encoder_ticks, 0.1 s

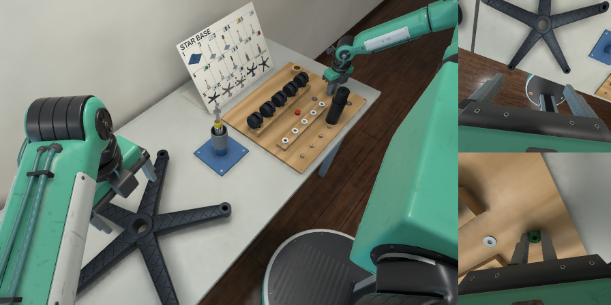R joints 75 93 -113 100 -96 54 -139, 359 -626 12, -1 0 -100, -54 -84 0, 22. L joints 111 54 -94 109 106 -98 56, 528 269 386, 0 0 -100, 0 -100 0, 110. Torso joints 622. Base. Camera 243 350 843, 32 -47 -82, -85 -52 -3
2907,3112,767,3187,953,2657,468,22,3308,2663,980,3293,3252,931,2686,110,622,0,0,2048

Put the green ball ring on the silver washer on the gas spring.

2907,3113,768,3190,952,2658,469,16,3308,2663,980,3293,3252,931,2686,110,622,0,0,2048
